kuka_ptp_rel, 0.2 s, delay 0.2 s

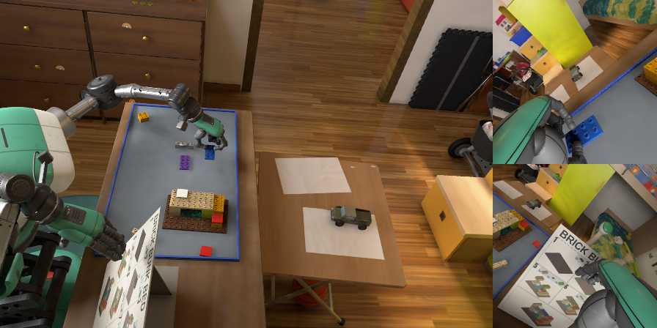R joints 159 63 -68 119 -75 112 -120, 423 -206 1032, 0 0 -100, 100 0 0, 96, tips 15 -12 123, 21 106 124, 4 106 125, -13 107 122, -28 104 102. L joints 123 62 -73 97 75 -81 33, 669 290 859, 0 1 -100, -100 3 0, 11, tips 17 -28 107, 18 -63 109, 7 -45 63, -10 -43 56, -22 -42 51. Torso joints 28. Base. Camera 648 -717 1821, 10 70 -71, 99 -3 11

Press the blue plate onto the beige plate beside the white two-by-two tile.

L: PTP_REL {A1 -0.82, A2 -1.40, A3 1.29, A4 -1.32, A5 3.98, A6 0.82, A7 -7.52}
L: GRIP(0.0)
